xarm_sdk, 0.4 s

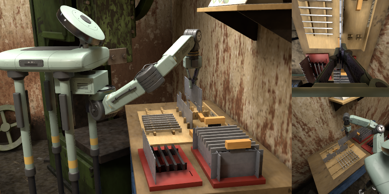R 657 145 275, 1 1 -100, 94 34 1, 3. Base. Camera 775 -1408 630, -22 94 -26, 98 22 -3
arm.set_servo_cartesian([656.6, 144.5, 274.8, 179.6, -0.2, 109.9])
arm.set_gripper_position(19)
base.move(0.0, 0.0, 0.0)

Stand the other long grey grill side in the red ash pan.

arm.set_servo_cartesian([651.7, 38.6, 270.5, 180.0, -0.4, 110.4])
arm.set_gripper_position(0)
base.move(-0.1, -0.2, 0.0)
